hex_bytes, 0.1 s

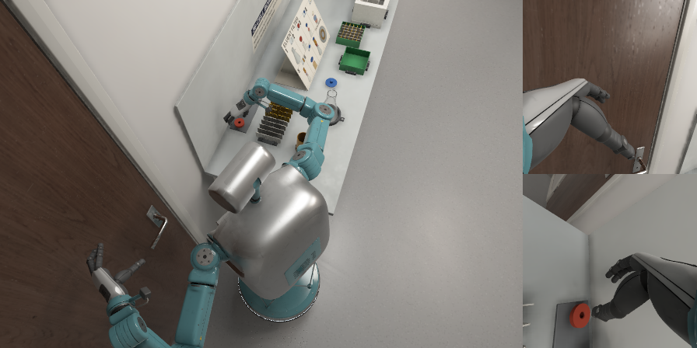R -178 1334 962, -19 96 21, -87 -7 -48, 62, tips 15 8 125, 24 85 125, 6 86 125. L -431 934 228, 3 56 83, 90 34 -26, 96, tips 15 12 123, 21 -106 124, 4 -106 125. Base. Camera 2262, -4 89 45, 100 5 0

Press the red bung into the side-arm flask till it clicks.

7B27A08AA7D97CE76659D800800800800800800800800800800800800800800800000800800800800800800800800800800800800
